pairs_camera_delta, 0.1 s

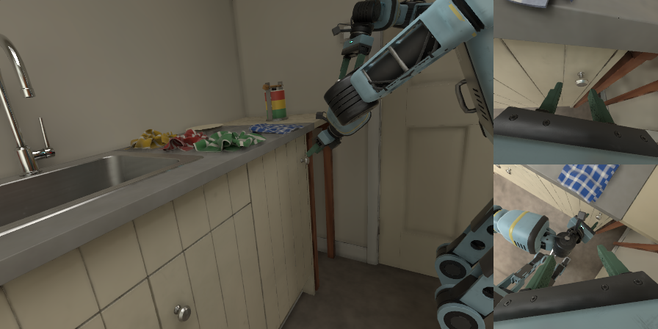R 362 -317 913, -21 96 20, -15 -24 96, 80. L 273 -52 1048, -44 55 71, 72 -26 64, 49. Base. Camera 1064, -12 -96 -26

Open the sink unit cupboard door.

R: position x=+0 y=+0 z=+0 | L: position x=+5 y=+10 z=+20 rotation rx=+0.9 ry=-2.3 rz=+0.4
